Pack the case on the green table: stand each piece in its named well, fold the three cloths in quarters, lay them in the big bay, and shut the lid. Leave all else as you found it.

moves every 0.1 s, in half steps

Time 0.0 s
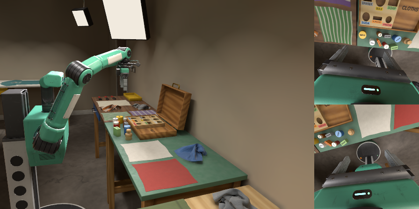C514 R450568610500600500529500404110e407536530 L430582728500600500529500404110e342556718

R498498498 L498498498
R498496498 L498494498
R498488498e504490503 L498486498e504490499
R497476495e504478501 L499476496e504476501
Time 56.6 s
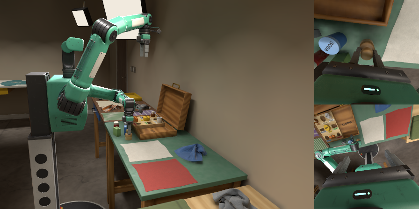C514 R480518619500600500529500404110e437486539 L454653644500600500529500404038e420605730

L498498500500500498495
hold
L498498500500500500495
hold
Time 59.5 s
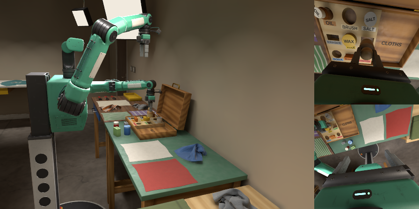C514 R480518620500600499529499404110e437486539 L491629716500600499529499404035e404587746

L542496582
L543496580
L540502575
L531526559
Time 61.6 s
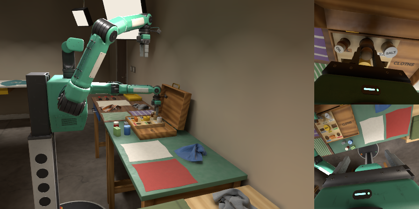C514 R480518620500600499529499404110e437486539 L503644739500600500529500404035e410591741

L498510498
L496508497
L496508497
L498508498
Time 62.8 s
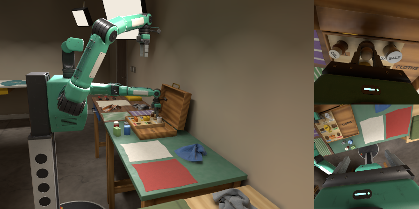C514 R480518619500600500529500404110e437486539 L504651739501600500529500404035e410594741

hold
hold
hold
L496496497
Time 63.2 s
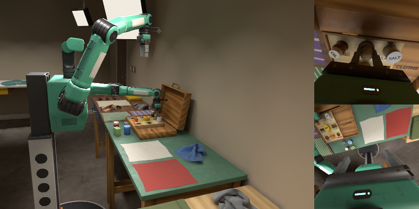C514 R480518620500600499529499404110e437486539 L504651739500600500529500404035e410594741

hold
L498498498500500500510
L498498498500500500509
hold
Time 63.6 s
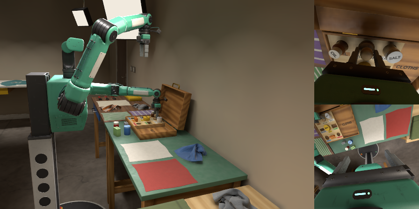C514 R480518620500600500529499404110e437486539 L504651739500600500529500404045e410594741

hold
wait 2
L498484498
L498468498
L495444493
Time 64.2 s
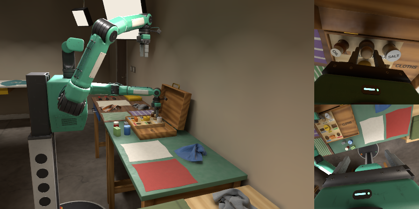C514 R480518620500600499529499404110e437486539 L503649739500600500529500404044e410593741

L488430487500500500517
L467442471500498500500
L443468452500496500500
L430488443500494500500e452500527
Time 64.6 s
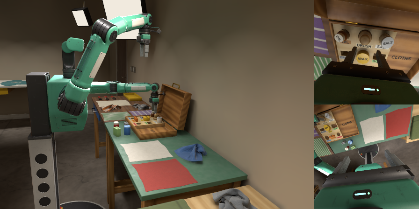C514 R480518619500600500529500404110e437486539 L497637733500600501531500405061e404590745

L428494440500492500500e454500523
L428498440500492502500e457502520
L427500438498494502500
L427500438498494502500
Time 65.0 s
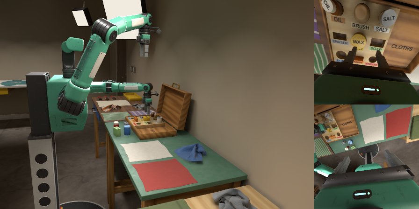C514 R480518619500600499529499404110e437486539 L482637721500600501536500407061e394590750

L425500438500494502500
L428498440500494500500
L428498440498494500500
L427498438498494502500
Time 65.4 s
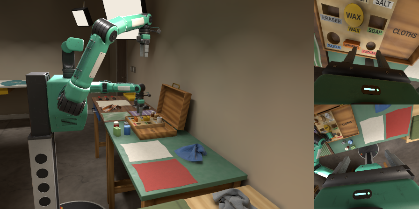C514 R480518619500600500529500404110e437486539 L466637709501600501540500408061e385591753

L429498439500494502500e478494508
L429498439500494502500
L428498440500494500500
L434506446500494500500
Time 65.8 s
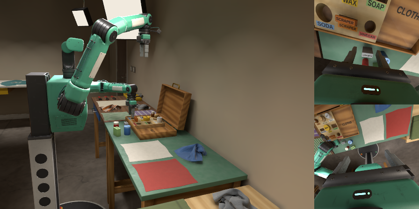C514 R480518619500600500529500404110e437487539 L451637696500600501544501410061e380590754

L441514451498494502500
L464522468
L486524487
L499518496
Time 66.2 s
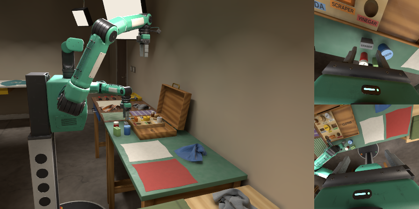C514 R480518619500600500529499404110e437487539 L443641690500600500546500411061e378593755

hold
L498498498
hold
hold
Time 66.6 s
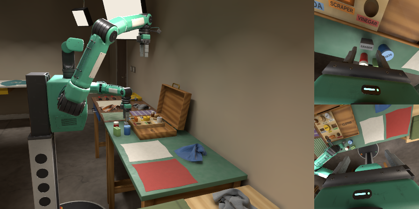C514 R480518620500600499529499404110e437487539 L443642690500600500546500411061e378593755

hold
L500504498
L500512498
L498524498
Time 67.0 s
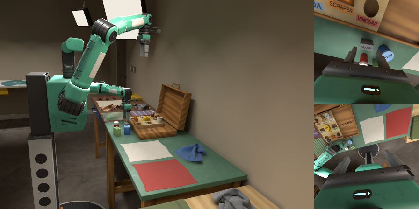C514 R480518619500600500529499404110e437487539 L444644690500600500546500411061e378593754

L498534500
L498540500
L498538500
L498530498
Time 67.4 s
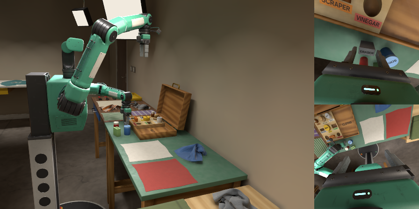C514 R480518620500600500529499404110e437487539 L443652690500600499546500411061e377596754

L500516498502498498500
L498506498
L498500498
hold
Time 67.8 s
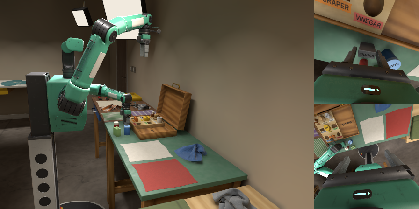C514 R480518619500600499529499404110e437487539 L444654690500600500547500412061e377597754

hold
L498498498500500500495
hold
hold
L498498498500500500495
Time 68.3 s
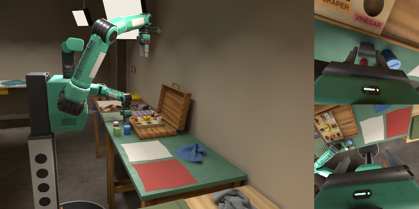C514 R480518619500600500529499404110e437487539 L444655690500600500547500412051e377597754

hold
L500498500500500500495
hold
L498498498
hold
L498498498500500500495
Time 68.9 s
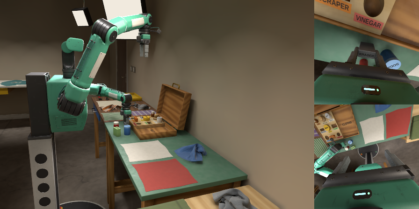C514 R480518620500600499529499404110e437487539 L444655690500600500547500412049e377597754

hold
hold
L498484498
L498468498
L498442498
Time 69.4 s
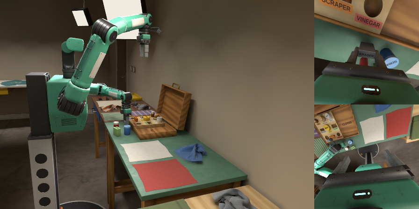C514 R480518620500600499529499404110e437487539 L444650690500600500547500412049e377596754

L500422498e509468504
L503412505
L509416516500502500500
L522448541500504500500
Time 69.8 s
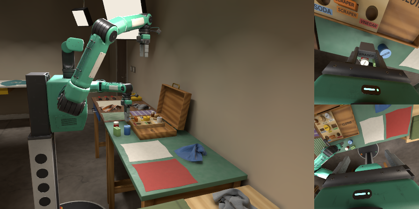C514 R480518619500600500529500404110e437486539 L445633693500600500546500411049e377590755

L537478567500504500500
L543496580500504500500
L543498580502504498500
L543498580502504498500
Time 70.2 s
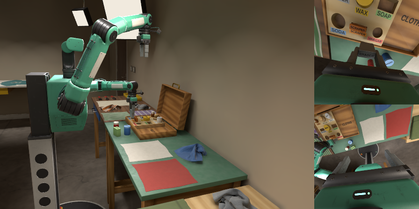C514 R480518620500600499529499404110e437486539 L454633710500600500543500410049e374588756

L541496578502506500500
L543496580
L543498580500504498500
L543498580500506498500e517492497
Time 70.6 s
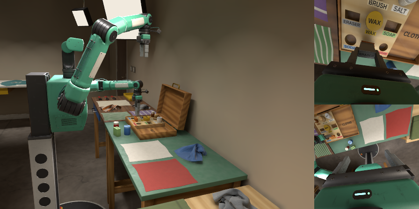C514 R480518620500600500529499404110e437486539 L464632728500600499540499408049e375588756

L541498578
L541498578502504498500
L540502575502504498500
L534518562502504500500
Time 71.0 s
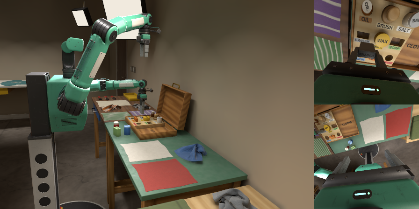C514 R480518620500600500529499404110e437486539 L473633745500600500537500407049e380587755

L525536546502504500500
L512540523
L503530507
L498514498
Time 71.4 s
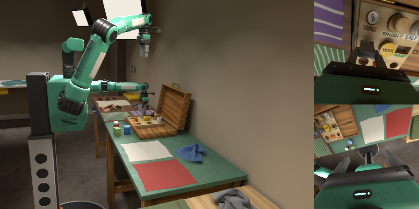C514 R480518620500600499529499404110e437486539 L475641750500600500536500407049e382590754

L497502495
hold
hold
L498498498
L498500498
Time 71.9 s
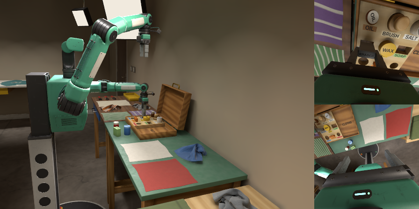C514 R480518620500600499529499404110e437486539 L475641750500600500536500407049e382590754

L497502495
L497504495
L498506498
L498508498
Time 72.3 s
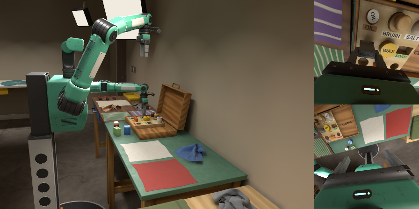C514 R480518620500600499529499404110e437486539 L475643750500600500536500407049e382591754

L498510498
L498508498
L498508498
L498508498
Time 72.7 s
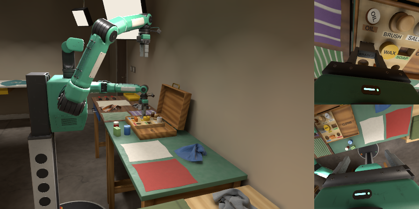C514 R480518620500600499529499404110e437486539 L475646750500600500536500407049e382591754

L498508498
L498508498
L498508498
L498508498
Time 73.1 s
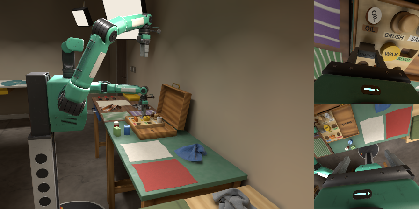C514 R480518620500600499529499404110e437486539 L475648750500600500536500407049e382592754

L499508496
L499508496
L498508498
L498508498
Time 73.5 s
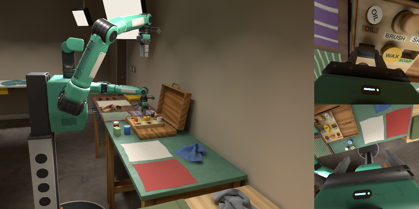C514 R480518620500600499529499404110e437486539 L475651750500600500536500407049e382593753

L498508498
L498506498
L498506498
L498506498
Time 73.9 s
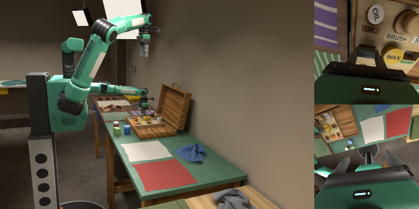C514 R480518619500600500529499404110e437486539 L475652750500600500536500407049e382594753

L498496498
hold
hold
hold
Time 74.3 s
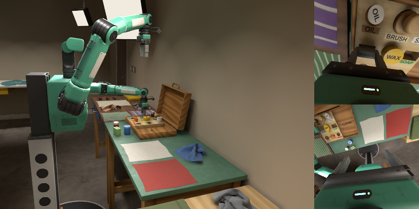C514 R481518620500600499529499404110e437486539 L475652750500600500536500407049e382594753

hold
hold
L498498498500500500510
L498498498500500500509
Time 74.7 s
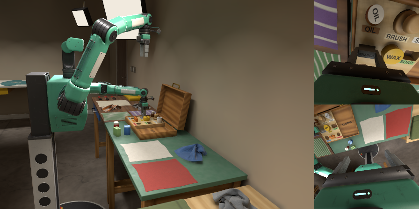C514 R480518620500600499529499404110e437486539 L475652750500600500536500407052e382594753

hold
hold
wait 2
L499484496
L499466496
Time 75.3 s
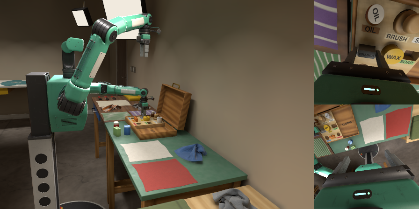C514 R480518620500600499529499404110e437486539 L475652750500600500536500407058e382594753

L499442496
L494428489500498500511
L479440461500496500500
L467462434500494500500
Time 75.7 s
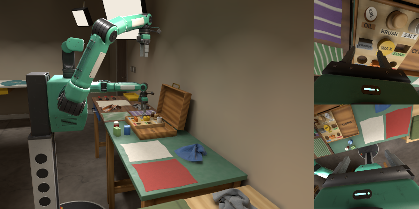C514 R480518620500600499529499404110e437486539 L474639746500600500537500407069e381590754

L459486420500492500500
L456494414500492500500
L456498414500492500500e485500503
L456498414498492500500e489500502
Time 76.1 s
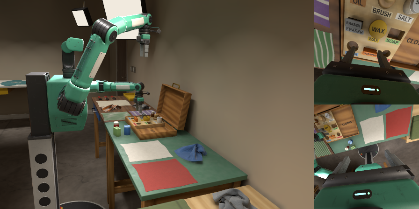C514 R480518620500600499529499404110e437486539 L465637729501600501542501409069e376590755

L456498414498490502500e496498501
L456498414500490502500
L458498414500492500500
L458498414498492500500
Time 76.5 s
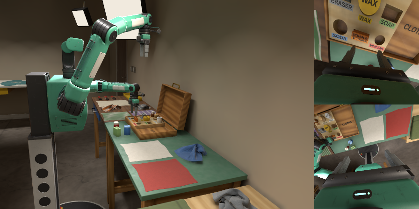C514 R480518619500600499529499404110e437486539 L456638711500600501548500413069e375590755

L456498414498492502500
L456498414500492502500
L458498414500492500500
L457498412500492500500
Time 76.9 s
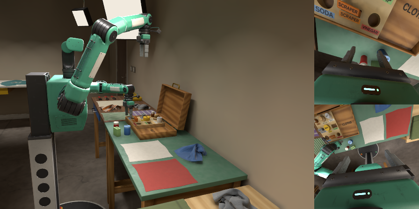C514 R480518620500600499529499404110e437486539 L447638693500600501554500416069e379592754

L456498414498492500500
L456498414498492500500
L457498412500492502500
L458498414500492502500e560514477
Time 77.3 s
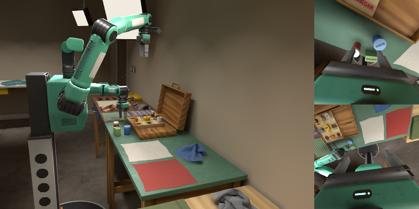C514 R480518620500600499529499404110e437486539 L438638675500600500559500419069e388596751

L460502418500492500500
L462510427500492500500
L475520452
L489524482
